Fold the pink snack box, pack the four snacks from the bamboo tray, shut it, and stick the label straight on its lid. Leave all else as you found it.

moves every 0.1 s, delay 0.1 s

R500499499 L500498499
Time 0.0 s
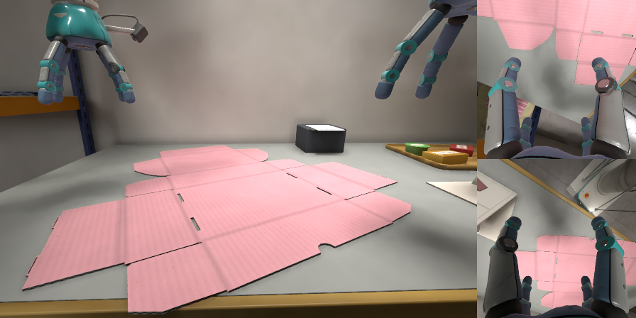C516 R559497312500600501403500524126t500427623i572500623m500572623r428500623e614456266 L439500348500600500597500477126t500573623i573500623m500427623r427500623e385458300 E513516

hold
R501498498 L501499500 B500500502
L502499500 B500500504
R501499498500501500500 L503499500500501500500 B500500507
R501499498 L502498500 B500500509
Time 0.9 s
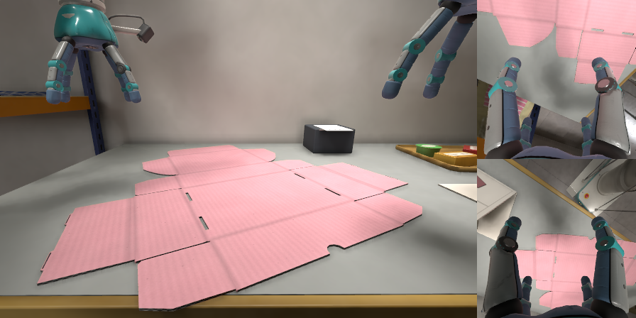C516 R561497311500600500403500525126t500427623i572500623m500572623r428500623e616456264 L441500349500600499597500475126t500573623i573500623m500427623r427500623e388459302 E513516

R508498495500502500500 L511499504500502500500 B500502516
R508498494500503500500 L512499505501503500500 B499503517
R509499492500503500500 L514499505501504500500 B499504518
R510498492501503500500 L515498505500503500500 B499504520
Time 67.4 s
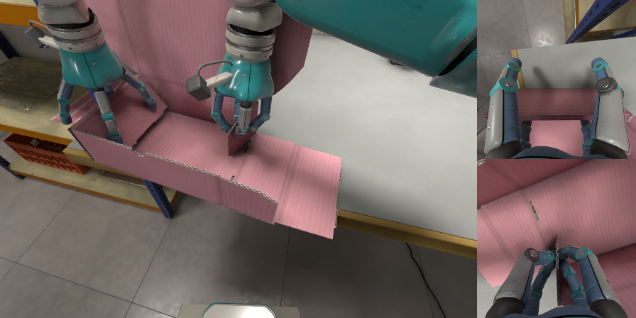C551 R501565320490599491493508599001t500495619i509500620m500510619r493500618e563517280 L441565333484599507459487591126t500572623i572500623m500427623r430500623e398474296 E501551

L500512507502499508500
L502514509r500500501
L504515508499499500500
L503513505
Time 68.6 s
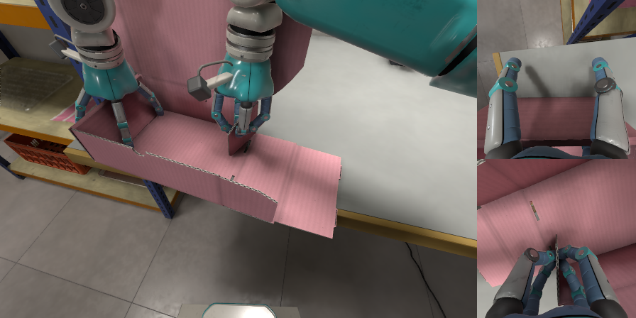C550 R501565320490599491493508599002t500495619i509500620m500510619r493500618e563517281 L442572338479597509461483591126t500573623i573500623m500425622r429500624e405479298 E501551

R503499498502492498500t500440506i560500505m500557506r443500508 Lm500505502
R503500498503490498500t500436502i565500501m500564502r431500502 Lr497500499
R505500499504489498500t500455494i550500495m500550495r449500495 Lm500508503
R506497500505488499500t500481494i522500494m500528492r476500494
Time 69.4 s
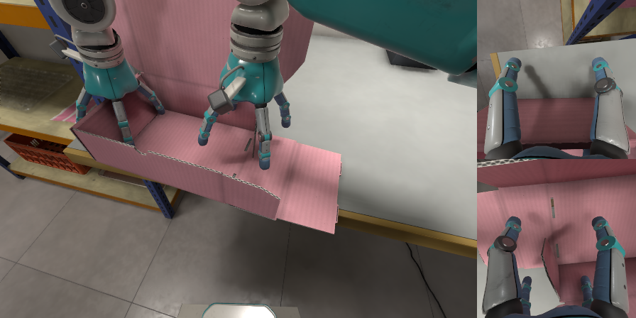C550 R504562318495600497465501594126t500427623i573500623m500573623r427500623e568516281 L442572338480598509460484590126t500573623i573500623m500423621r427500623e405480298 E501551

R509474498503482500500 Lm500513505
R514480494505473501500m500498501 Lm500514506
R515490493507466501500m500495502 Lm500515506
R513497493509462502500m500495503 Lm500516506r498500500
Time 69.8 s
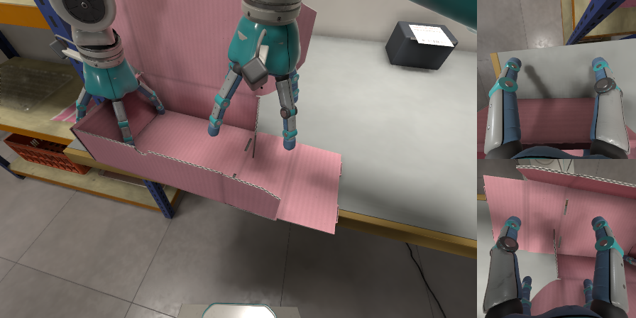C550 R508552316495600501441496580126t500427623i573500623m500578620r427500623e574512284 L442572338480598508460484590126t500573623i573500623m500423621r427500623e405480298 E501551

R512500494509460502500
R512501494509460501500m500498501 Lm500517505
R512501494509460501500 Lm500518506
R512502494508460502500r499500499
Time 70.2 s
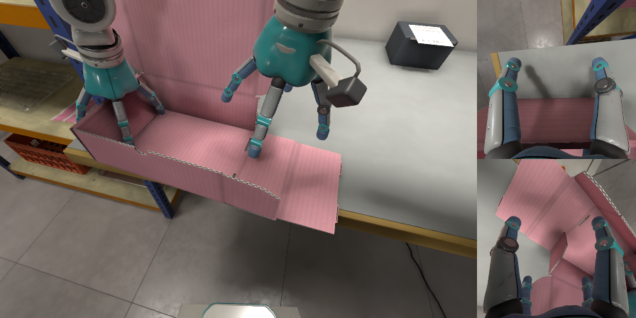C550 R514551314490599511407487534126t500427623i573500623m500574623r428500624e586510284 L442572338480598508460484590126t500573623i573500623m500424622r427500623e405480298 E501551

R511505495508460502500 Lm500519506
R509510494509461502500r497500498 Lm500520506
R509526494507469501500r498500499 Lm500521506
R506539495504480501500
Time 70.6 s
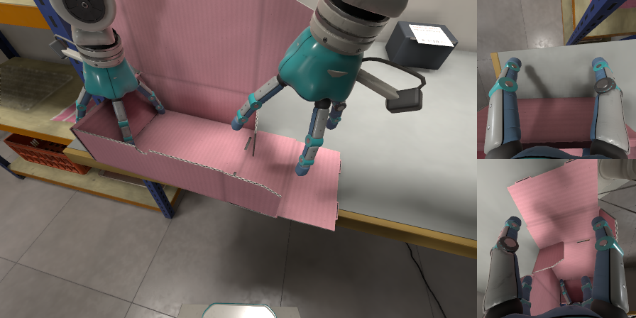C550 R519554311480597515404484476126t500427623i573500623m500573623r428500623e598507281 L442572338480598508459484590126t500573623i573500623m500424622r427500623e405480298 E501551

R495529494502490501500 Lm500522506
R484511493 Lr499500500
R473501496 Lm500523506
R467500501 Lm500524507
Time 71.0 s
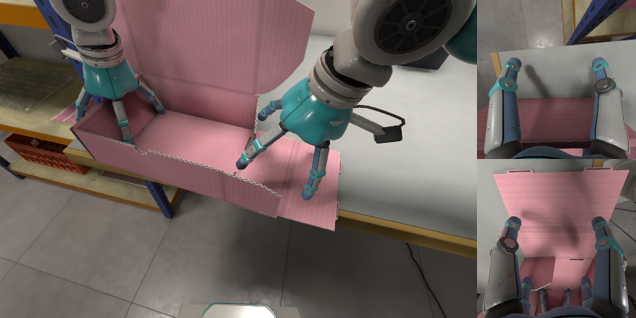C550 R517565307476596515411485457126t500427623i573500623m500573623r427500623e599511278 L442572338480598508459484590126t500573623i573500623m500424622r426500623e405480298 E501551

R466500509r501500501 Lm500525507r500500499
R470500518
R478500526 Lm500526507
R486500529 Lr501500500
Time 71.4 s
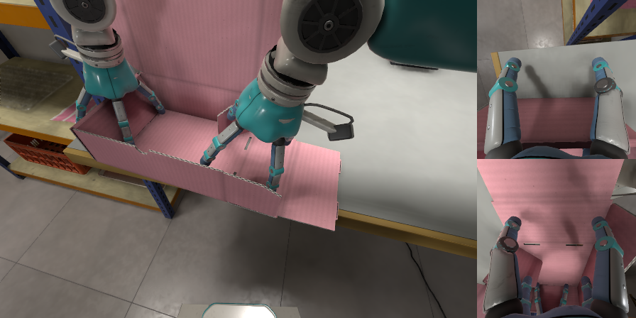C550 R504565311476596515411485457126t500427623i573500623m500573623r428500624e586512282 L442572338480598508459484590126t500573623i573500623m500424622r426500623e405480298 E501551

R493500524r498500499 Lm500527507r501500501
R498498515 Lm500528507
R501489503
R502477494r494500498 Lm500529508r502500501
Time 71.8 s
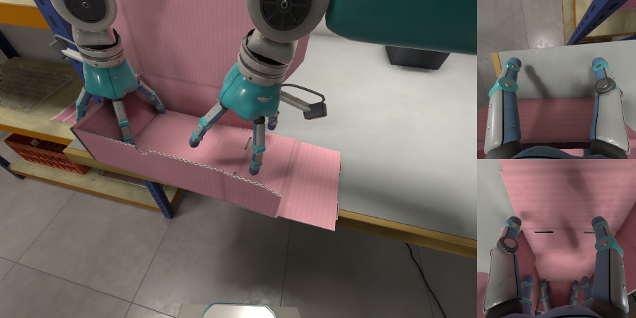C550 R500565320476596515411484457126t500427623i573500623m500573623r432500625e580510285 L442572338479598508459484590126t500573623i573500623m500424622r426500622e405480298 E501551

R503461488r494500497 Lm500530508
R503454487r497500499 Lr502500501
R502468492500500499500r500500499 Lm500531508
R500488498r501500501
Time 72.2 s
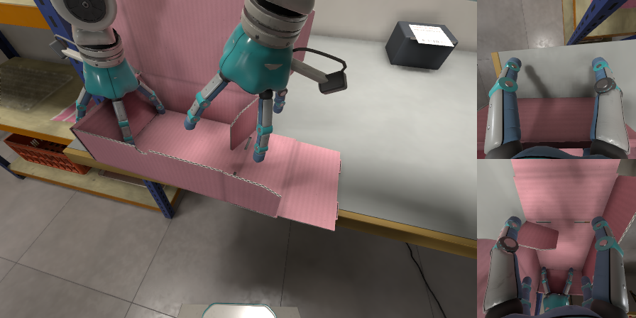C550 R501550315476596515411485457126t500427623i573500623m500573623r426500623e583505288 L442572338479598508459484590126t500573623i573500623m500424622r426500623e405480298 E501551

Lm500532507r503500502
hold
Rr501500500 Lm500533507
hold
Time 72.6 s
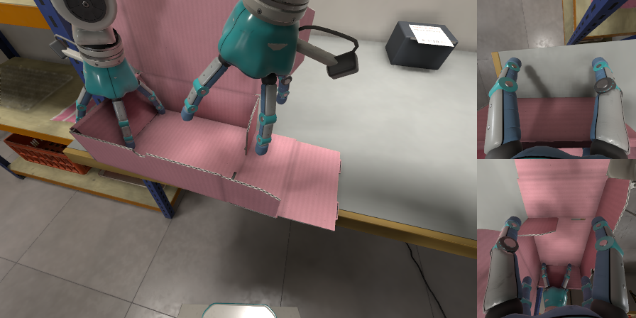C550 R501547315477596515411485457126t500427623i573500623m500573623r427500623e583504289 L442572338480598507459485590126t500573623i573500623m500425623r426500623e405480298 E501551

R500501501 Lr503500501
R499501501 Lm500534506
Lr504500501
hold
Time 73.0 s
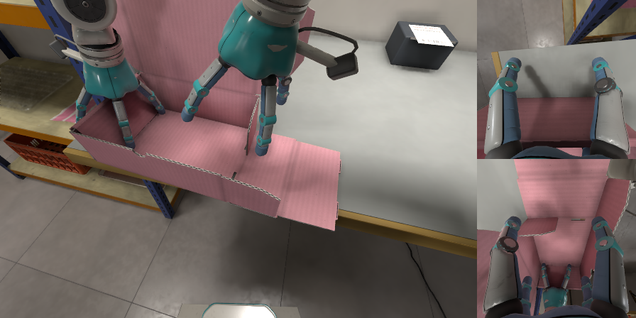C550 R501548315477596515411485457126t500427623i573500623m500573623r428500623e583504288 L442572338480598507459485590126t500573623i573500623m500425623r426500623e405480298 E501551

R500500502 Lm500534506
hold
R509498492503500497500 L498512500r505500502
R524494476509500491500 L498513501
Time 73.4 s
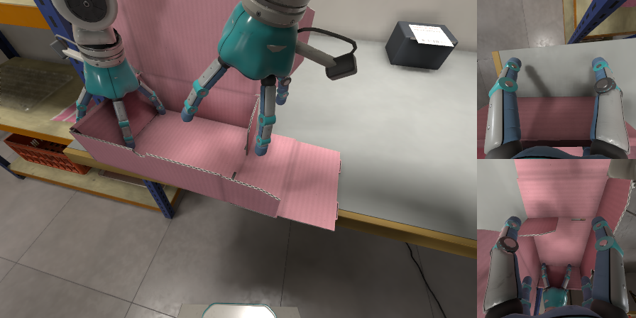C550 R501548314477596516411486457126t500427623i573500623m500573623r427500623e583504288 L442572338480598507459485590126t500573623i573500623m500427623r426500623e405480298 E501551

R535491465514501486500 Lm500534506
R538490462516501484500 L498514501r505500502
R535496462514500486500
R529508460509500490500e505495502 Lr505500502
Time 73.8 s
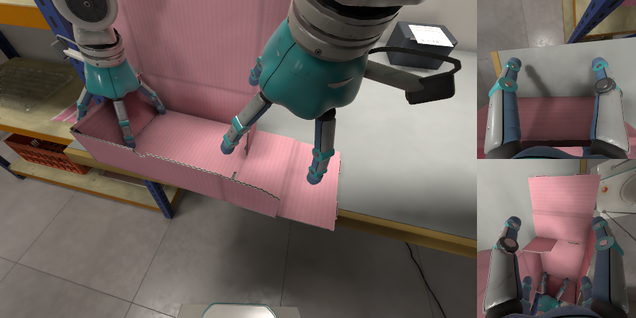C550 R516544300496593535410512458126t500427623i573500623m500573623r427500623e589502288 L442572338480598507460485590126t500573623i573500623m500427623r427500623e405480298 E501551

R520524469505500494500e500491505
R509538489e499498501 Lm500535506
R504535512
R507518534
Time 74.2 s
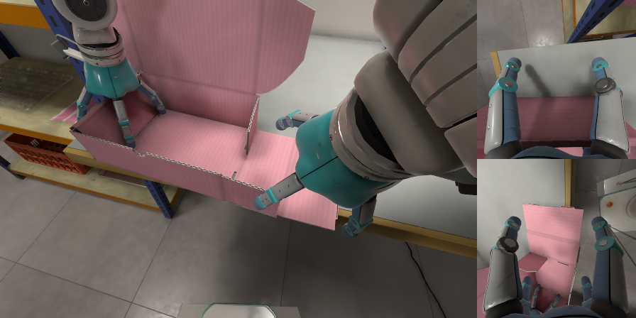C550 R523556290503591542411522459126t500427623i573500623m500573623r427500623e591501289 L442572338480598507460485590126t500573623i573500623m500427623r427500623e405480298 E501551

R505503546
R495498545
R483498537
R474498529m500498501
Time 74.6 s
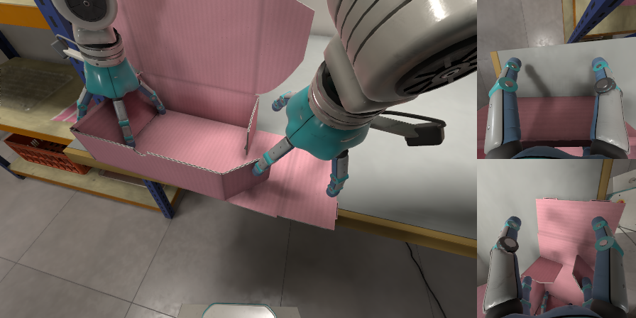C550 R523558307503591542412522459126t500427623i573500623m500574622r427500623e593497289 L442572338480598507460485590126t500573623i573500623m500427623r427500623e405480298 E501551

R468500522497501501500m500498501 Lr505500503
R465503514492501503500m500498501 Lm500536506
R465505504489500504500
R466506494488500504500 Lr505500502
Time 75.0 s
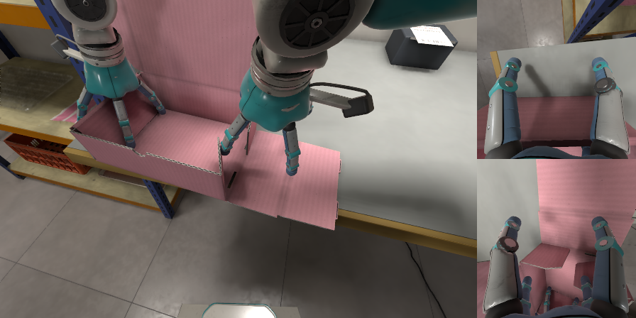C550 R510559314501594535411516458126t500427623i573500623m500571624r427500623e582497292 L442572338481598507460485590126t500573623i573500623m500427623r427500624e405480298 E501551

R472506489490500504500m500501499
R482504489494500502500m500503499 Lr505500501
R493495496
R502483505500500500500m500504499
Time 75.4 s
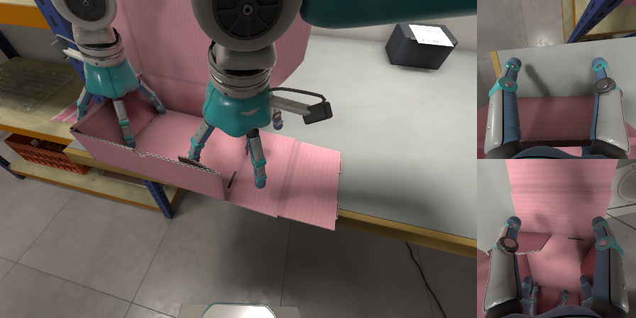C550 R500561309497597523410508456126t500427623i573500623m500570624r427500623e573500292 L442572338481598507460485590126t500573623i573500623m500427623r427500624e405480298 E501551

R512472509502500500500m500503499
R520466506503500499500m500503499
R519470504503500499500m500501499
R510485502501500499500 Lm500537506
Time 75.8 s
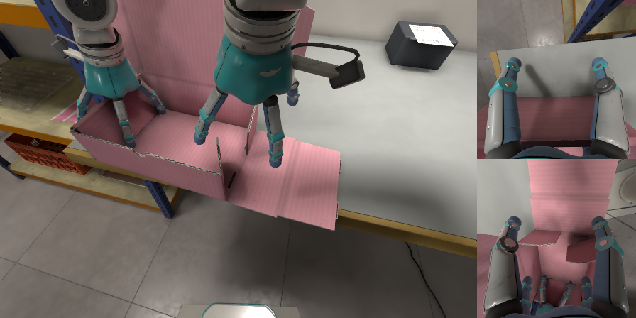C550 R505548311498596527410510457126t500427623i573500623m500574623r427500623e578494294 L442572338480598507460485590126t500573623i573500623m500427623r427500623e405480298 E501551

Rm500499500
hold
hold
hold
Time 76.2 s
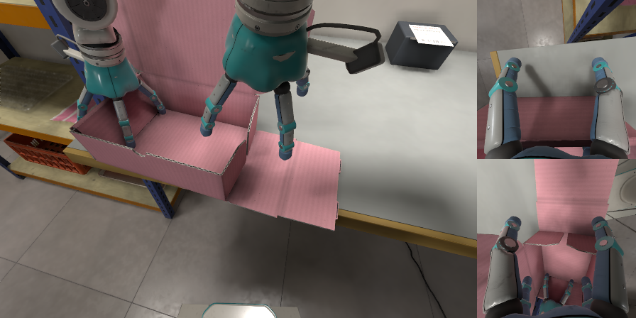C550 R507546311498596527411511457126t500427623i573500623m500573623r427500623e580492295 L442572338480598507460486590126t500573623i573500623m500427623r427500623e405480298 E501551

hold
R500500503
hold
hold
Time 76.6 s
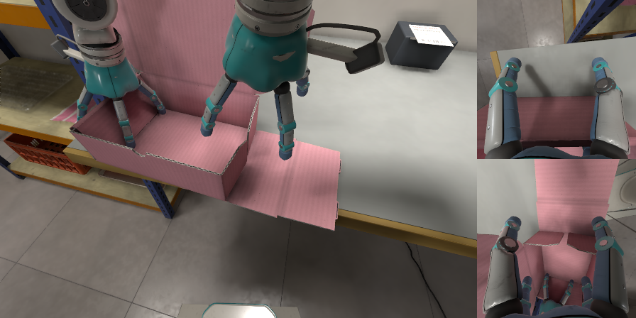C550 R507546312498596527411511457126t500427623i573500623m500573623r427500623e580492295 L442572338480598507460486590126t500573623i573500623m500427623r427500623e405480298 E501551

hold
R514501481504505503500 L498513501
R527503460509510506500 L498513502
R532506451511512508500 Lm500538506
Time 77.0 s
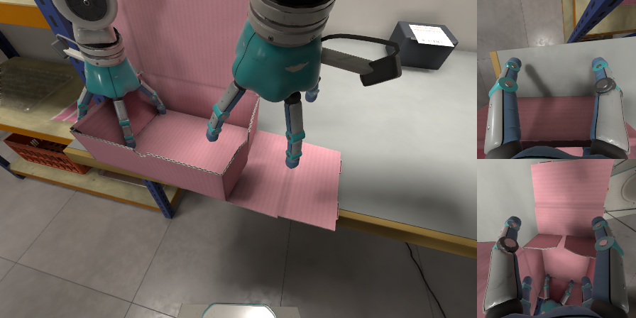C550 R511547306497595531408510461126t500427623i573500623m500573623r427500623e583493294 L442572338481598507460486590126t500573623i573500623m500427623r427500623e405480298 E501551

R529511453511512509500
R520525457510512508500
R511539462510512508500
R506546466510512508500
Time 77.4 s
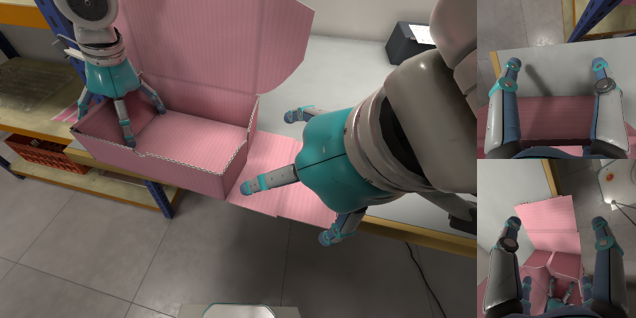C550 R521555286493588547402503480126t500427623i573500623m500573623r427500623e594505285 L442572339480598507460486591126t500573623i573500623m500428623r428500623e405480298 E501551

R504548467510511507500 Lm500536506r504500502
R504548468510511507500e496538464
R504548469510511507500e495534463 Lm500536505
R504549471509510507500e495531462
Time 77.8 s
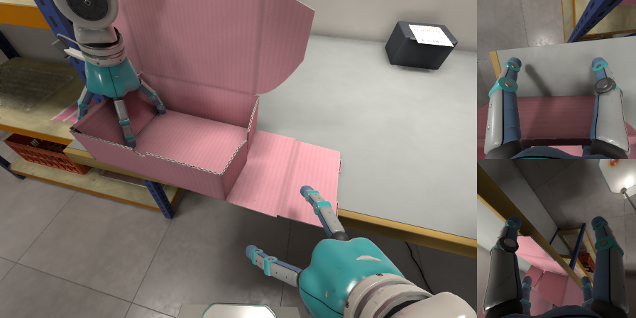C550 R523576272493579561400494496126t500427623i573500623m500573623r427500623e593523270 L442572339480598507460486590126t500573623i573500623m500428624r428500624e405480299 E501551

R505547478508508506500e496525466 Lr503500502
R509536506505505504500e503508486 Lm500535505
R513519532e512491508 Lr503500501
R512492530499499501500e516483517 Lm500534505
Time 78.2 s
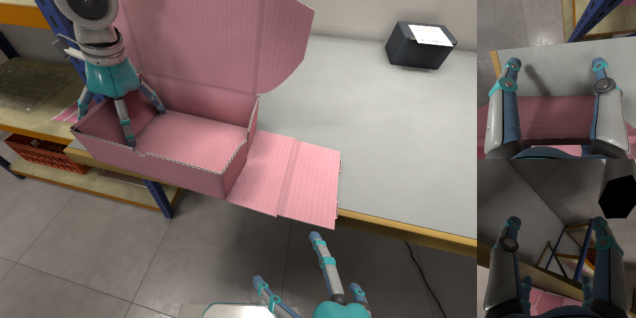C550 R527593269494571570401486505126t500427623i573500623m500573623r427500623e592532258 L442572339480598507460485590126t500573623i573500623m500429624r428500624e405480299 E501551

R506468513498497501500e515483516 Lr502500500
R500455506499495498500e509483517
R495453509499494495500e500483521 Lm500533506
R488455513499493491500e487485524 Lm500533505
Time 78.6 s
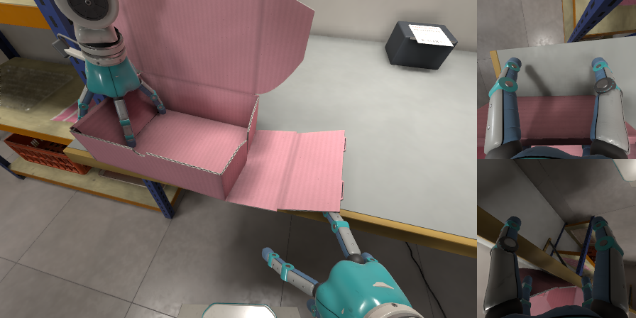C550 R529580274491572568401488500126t500427623i573500623m500573623r428500623e598525265 L442572339480598507460486590126t500573623i573500623m500429624r428500623e405480299 E501551

R480458516499493488500e475488525 Lr501500501
R473466516498495486500r498500499e462494522 Lm500532505
R468473515497498485500
R465481516496501486500e445489522
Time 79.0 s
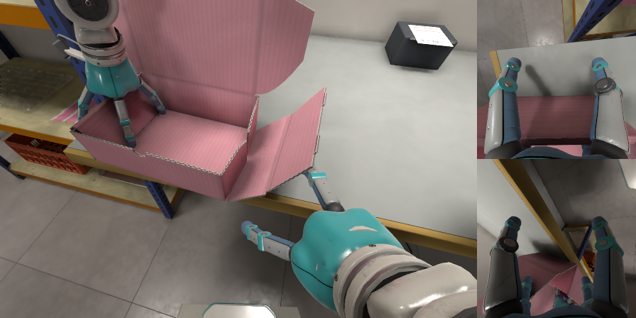C550 R520564280499575566400505492126t500427623i573500623m500573623r428500623e588520275 L442572339480598507460486590126t500573623i573500623m500429624r428500624e405480299 E501551

R467486518494502487500r498500500e444471529 Lm500531505
R476490529492497490500e469465528
R486492539491491494500e497469522 Lr500500499
R492495538494487496500e509475516 Lm500530506
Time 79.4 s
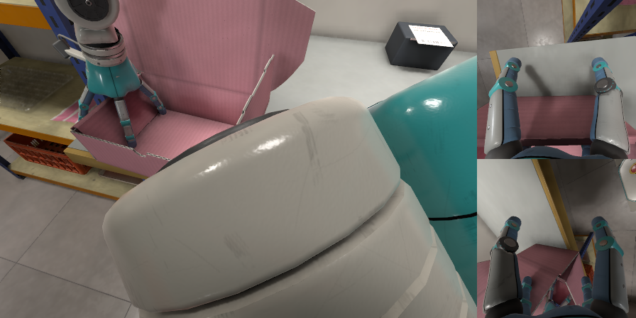C550 R509558289510580559403521489126t500427623i573500623m500573623r427500623e569511286 L443572339481598507460486590126t500573623i573500623m500429624r428500624e406480299 E501551

R492497531496485498500e510479512
R494502523490485502500r499500499
R497506518484486506500 Lm500530506
R500508512482492506500m500498501 Lr499500501
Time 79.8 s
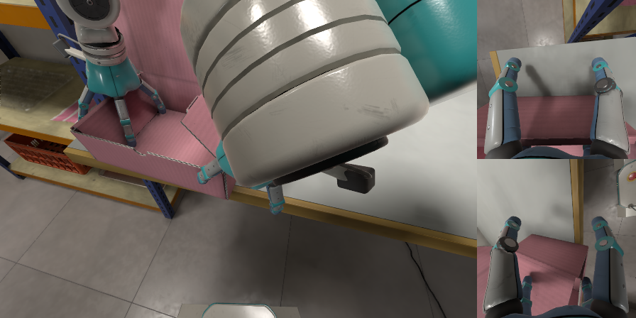C550 R506558300499587550408518466126t500427623i573500623m500574622r427500623e574502291 L442572339480598506459486590126t500573623i573500623m500429624r428500623e406480299 E501551

R501507507482498504500 Lm500529506
R501503505481501502500r502500500 Lm500529505
R501501505481501502500m500497501r504500501 Lm500528505
R502501505487501501500r505500502 Lr498500499
